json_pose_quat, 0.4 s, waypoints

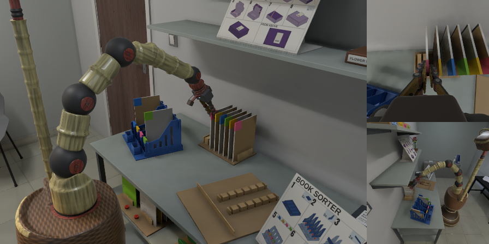R 787 242 221, 52 12 -85, 22 -98 -1, 6. Base. Camera -27 -1064 917, 40 81 -44, 90 -44 -1
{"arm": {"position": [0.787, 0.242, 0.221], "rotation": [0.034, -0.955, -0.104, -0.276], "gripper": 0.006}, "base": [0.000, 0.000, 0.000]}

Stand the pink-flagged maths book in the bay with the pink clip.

{"arm": {"position": [0.770, 0.245, 0.314], "rotation": [0.035, -0.955, -0.109, -0.275], "gripper": 0.000}}
